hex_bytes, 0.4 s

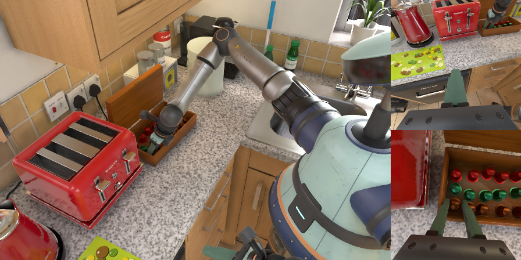R -152 816 789, -36 91 23, 52 -1 85, 32. L 36 705 350, -66 57 49, 60 0 80, 0. Camera 853, 0 67 74, 100 -1 0

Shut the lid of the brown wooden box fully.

93A8205658038148BCA798007FF800800800800FF1
